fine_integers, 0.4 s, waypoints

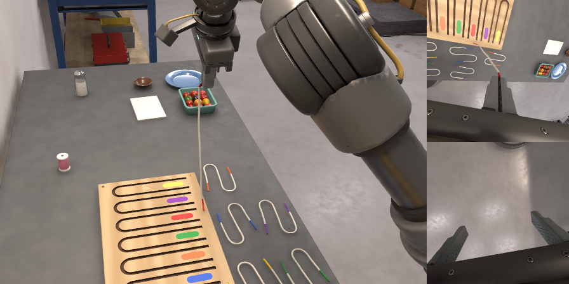R 554 -260 967, 0 0 -100, 0 100 0, 110. L 502 526 1196, 34 -4 -94, 94 1 34, 2. Camera -209 717 1559, 79 -23 -56, -25 -97 5
55380,-26015,96664,2,31413,-1,11000,50161,52565,119633,20161,20175,3052,244

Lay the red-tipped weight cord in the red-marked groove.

55379,-26014,96658,4,31415,-2,11000,50195,53462,119677,20160,20183,3054,0
